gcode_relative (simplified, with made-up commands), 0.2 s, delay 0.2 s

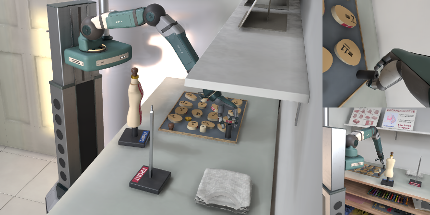R 747 202 64, 39 -31 -87, 63 77 1, 22, tips 15 21 125, 15 73 126, 6 44 74. Base. Camera 1542 -1178 861, -60 68 -42, 74 67 3

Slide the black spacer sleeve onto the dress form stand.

G91 G1 X0.1 Y0.1 Z-1.8 A0.0 B0.0 C0.0 S11.4
M100 (thumb) -0.1 3.6 0.0
M100 (index) 0.1 -3.0 0.0
